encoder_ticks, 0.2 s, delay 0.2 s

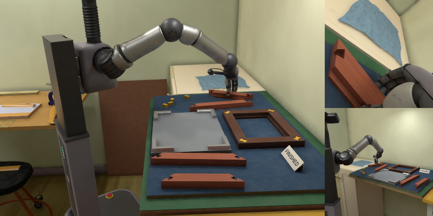R joints 129 30 -1 72 25 -38 -83, 596 -298 35, 0 0 -100, 80 60 0, 30, tips 14 18 106, 17 60 105, 3 60 105, -10 69 102. Torso joints 758. Base. Camera -303 -1294 493, 44 82 -37, 87 -48 -4
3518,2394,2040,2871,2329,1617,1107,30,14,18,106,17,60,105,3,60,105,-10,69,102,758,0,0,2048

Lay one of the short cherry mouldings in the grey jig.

3528,2391,2035,2871,2327,1610,1113,15,14,33,103,17,49,103,3,51,102,-10,69,102,758,0,0,2048
